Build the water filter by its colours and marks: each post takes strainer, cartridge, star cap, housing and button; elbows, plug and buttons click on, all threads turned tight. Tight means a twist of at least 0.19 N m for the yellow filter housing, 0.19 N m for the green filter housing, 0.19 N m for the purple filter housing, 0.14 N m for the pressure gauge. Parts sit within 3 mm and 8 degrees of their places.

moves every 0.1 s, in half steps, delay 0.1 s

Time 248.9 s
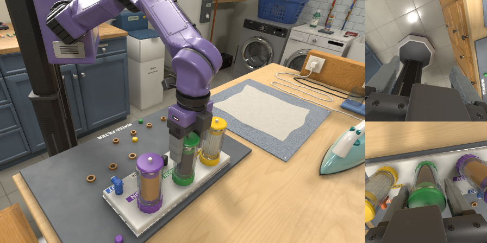C534 R511589356500600500442500418066e468513425 L484564514500600500523500403094e440505585

R500498502500354500500
R500498502500354500500e486488488
R500498500500354500500
R498500500500354500500
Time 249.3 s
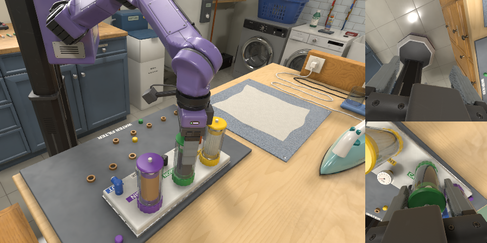C534 R511589356500600500522500402066e466511423 L484564514500600500523500403094e440505585

R500500500500354500500e482488486
R500500500500360500500
R500500500500380500500
R500500500500406498500
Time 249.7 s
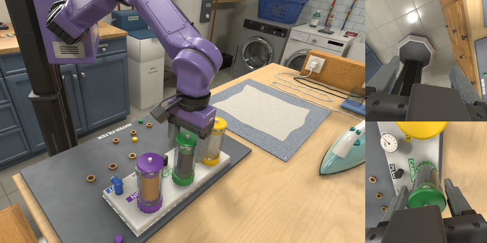C534 R511589356500600501586501450066e463509420 L484564514500600500523500403094e440505585

R500500502500444498500
R498500500500472500483
hold
hold
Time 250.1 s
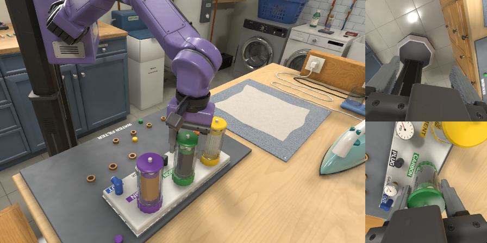C534 R511589356500600501598500480054e461508418 L484564514500600500523500403094e440505585

hold
R500498500498506500493
R500498500498530500504e509504511
R500498500500558500500
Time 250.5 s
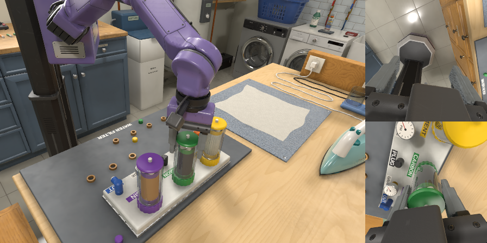C534 R511589356500600500598500479054e461508418 L484564514500600500523500403094e440505585

R500500500500594500500
R500500500500620500500
R500500500500636500500e521512522
R498500500500644500500
